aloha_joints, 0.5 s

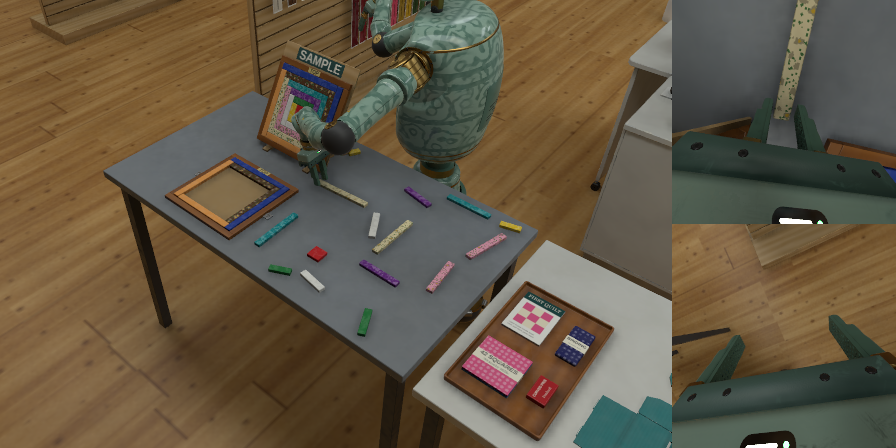R joints 60 -5 56 100 96 129 91, 492 -516 154, 33 -19 -93, -43 -90 3, 110. L joints 57 77 -80 122 105 -99 64, 287 368 23, -26 5 -97, 21 98 0, 29. Torso joints 333. Base. Camera -471 1832 1313, 32 -67 -67, -90 -43 0
[0.990, 1.343, -1.397, 2.129, 1.841, -1.731, 1.124, 0.27, 1.051, -0.091, 0.974, 1.740, 1.672, 2.255, 1.594, 1.00, 0.333, 0.000, 0.000, 0.000]

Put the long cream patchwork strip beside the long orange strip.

[0.988, 1.341, -1.397, 2.125, 1.838, -1.729, 1.122, 0.10, 1.051, -0.091, 0.974, 1.740, 1.672, 2.255, 1.594, 1.00, 0.333, 0.000, 0.000, 0.000]
